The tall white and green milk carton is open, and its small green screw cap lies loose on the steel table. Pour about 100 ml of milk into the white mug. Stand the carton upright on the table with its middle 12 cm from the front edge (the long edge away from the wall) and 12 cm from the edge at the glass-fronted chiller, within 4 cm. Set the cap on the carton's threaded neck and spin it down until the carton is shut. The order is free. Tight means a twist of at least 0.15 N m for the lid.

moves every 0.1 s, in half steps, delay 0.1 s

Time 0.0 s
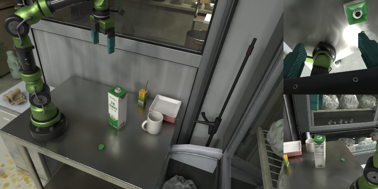C536 R465593452500600510572507431094e396565426

hold
R503508497503500497500
R506520493508500494500
R512538484513498487500
R518558475519496480500
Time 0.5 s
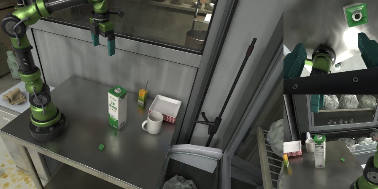C536 R466596451503599513572507431094e394565425

R523574470525496473500
R528586465530496468500
R531590462532496466500
R530592460532496466500
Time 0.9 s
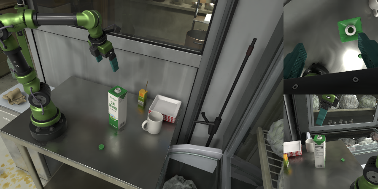C536 R471613445522592532576505435094e383566421

R527586463530496468500
R526576469527498469500
R520558474520498476500
R513540480514500485500
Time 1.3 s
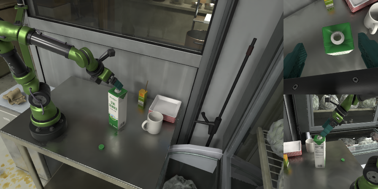C536 R477630437540576552578501437094e379568417

R507522489508500492500
hold
hold
hold
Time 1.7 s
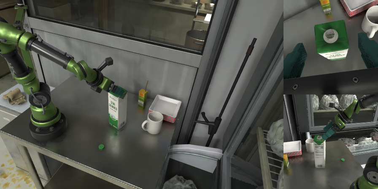C536 R478634435544571555578500438094e381567416

hold
R502516502
R503536505500500500495
R506562508
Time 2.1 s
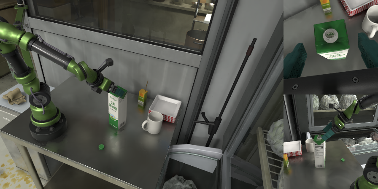C536 R478637436544571555578500437094e381567416

R508582508
R508594510
R509594512
R511580515
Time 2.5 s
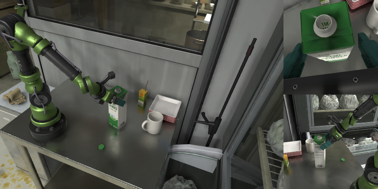C536 R480654438544571555578501438094e393565420

R513562515
R512546517
R513532515500500498495
R508516508
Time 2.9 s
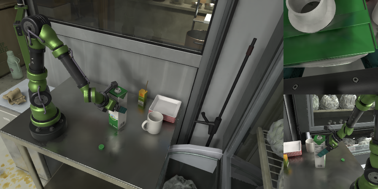C536 R483667441544571555578500438084e410566429

R502506502500502500495
hold
R500498502500500500495
hold
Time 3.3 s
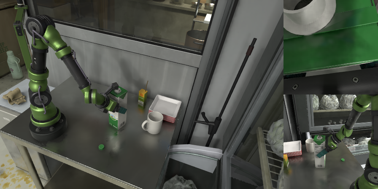C536 R483668442545571555577500437074e413567430

R500500500500500500495
hold
R500500500500500500495
hold
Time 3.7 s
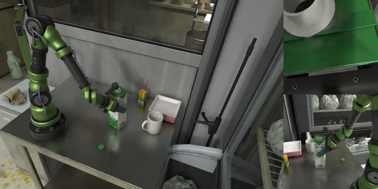C536 R483668442545571555578500437071e413567430

R500500500500500500495
hold
hold
R500484500
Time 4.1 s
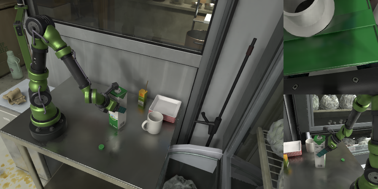C536 R483668442545571555578500437070e413567430

R500468498498500502500
R513452487495502505500
R525446471490506510500
R536462457484510517500
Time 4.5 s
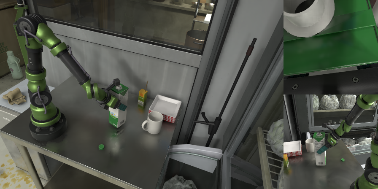C536 R484662440542575552577501436070e408566428

R545486449479514520500
R545500445477514521500e555510537
R545502445477514521500e562516545
R545500447477514521500e566520544
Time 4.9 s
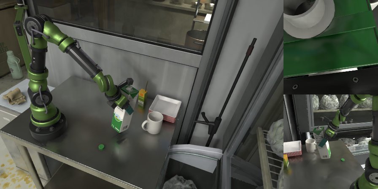C536 R493660429533588535571502430070e412566431

R543500446477514521500e567526538
R541500448479512522500e568530534
R537500453479510520500e564532527
R531498464484508515500
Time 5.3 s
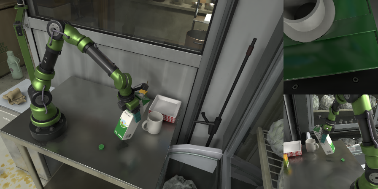C536 R502661418519597518563502423070e427572440

R519496478490506508500
R509496490495504505500
R503496497
hold
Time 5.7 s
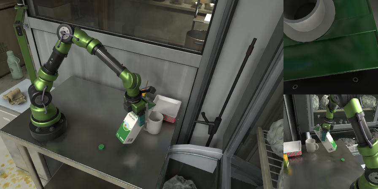C536 R506661414514598511560501420070e434576443

R500494500498498500500
hold
hold
R502500500497500505500
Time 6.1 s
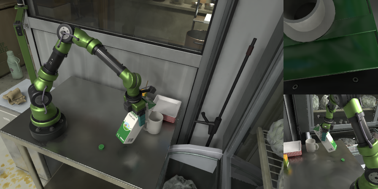C536 R506661414514598510561500421070e434576443

R504504501491500510500
R505510503486500517500
R505514505483500523500
R505518505480500526500
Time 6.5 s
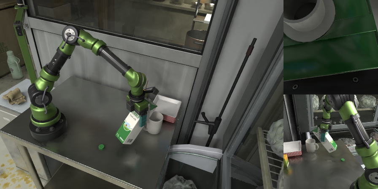C536 R507663415504600503561500421070e438579446

R505520503480500526500
R504522501477500528500
R498522498477500528500
R495516495477500528500
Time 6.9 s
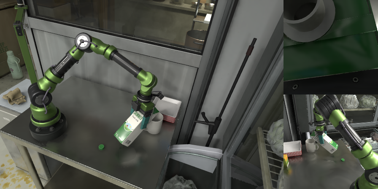C536 R508669415484598488561500421070e447589452

R492506492479500530500
R492496492477500530500
R491488494477500530500
R491478494477500530500
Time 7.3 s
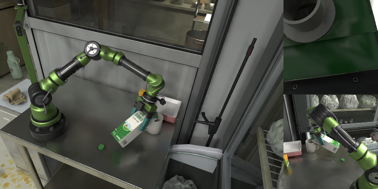C536 R506670414464589473561500421071e455599455

R493472494479500528500
R495470495480500526500
R498472498480498524500
R498478498483498521500
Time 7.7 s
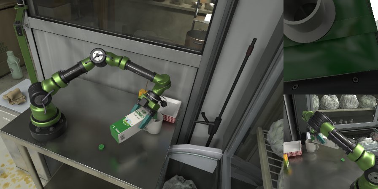C536 R504665413448575460561500420071e460607455

R500486498489500514500
R500492498
R500494500
R500496500500500502500
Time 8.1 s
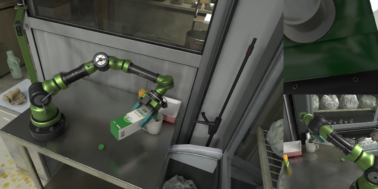C536 R505663413442568456561500421071e463612454

R500496500
hold
hold
hold
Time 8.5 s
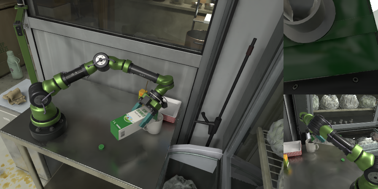C536 R505663413442568456561500421071e463612454

hold
hold
hold
hold
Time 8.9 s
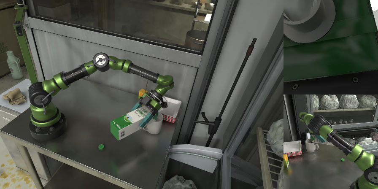C536 R505663413442568456561500421071e463612454

hold
hold
hold
hold
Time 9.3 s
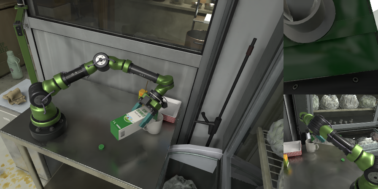C536 R505663413442568456561500421070e463612454

hold
hold
hold
hold
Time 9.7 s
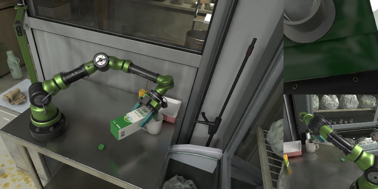C536 R505663413442568456561500421070e463612454

hold
hold
hold
hold
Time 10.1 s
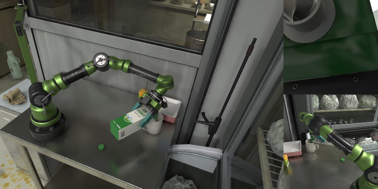C536 R505663413442568456561500421070e463612454

hold
hold
hold
hold
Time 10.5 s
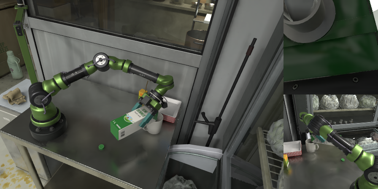C536 R505663413442568456561500421070e463612454

hold
hold
hold
hold
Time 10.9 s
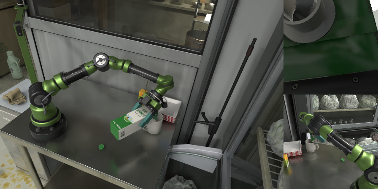C536 R505663413442568456561500421070e463612454

hold
hold
hold
hold
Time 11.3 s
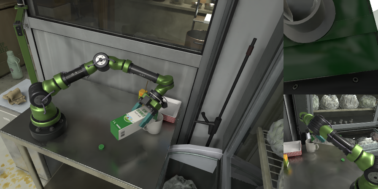C536 R505663413442568456561500421070e463612454

hold
hold
hold
hold
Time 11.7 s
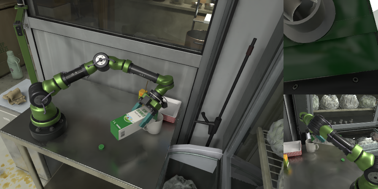C536 R505663413442568456561500421070e463612454

hold
hold
hold
hold
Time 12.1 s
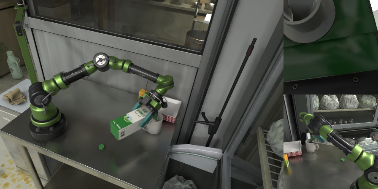C536 R505663413442568456561500421070e463612454

hold
hold
hold
hold
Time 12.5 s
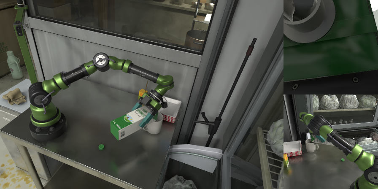C536 R505663413442568456561500421070e463612454

hold
hold
R500498502500500500500
R500504502504500493500
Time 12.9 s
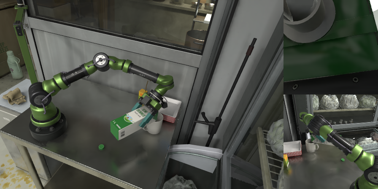C536 R505663413442568456561500421070e463612454

R500512502511500486500
R502518502517500477500
R503524503521500472500
R505522505521500470500
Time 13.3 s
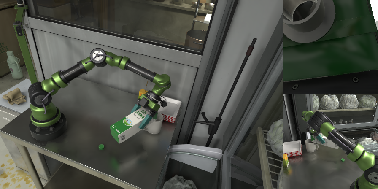C536 R505667413452580463561500421070e460607455

R507518506523500472500
R509508506523500472500
R510496509523500472500
R508482508521500472500
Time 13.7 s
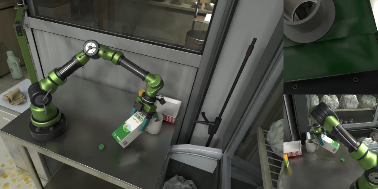C536 R507671414472594479561500421070e454597454

R505472505521500472500
R500466500523500470500
R495464495523500470500
R492466490521500472500
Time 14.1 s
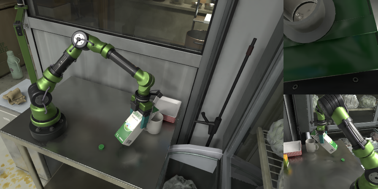C536 R507666415495600496561500421070e445586450

R493470484520500474500
R496480472523502472500
R503488460523502472500
R507492452523502472500
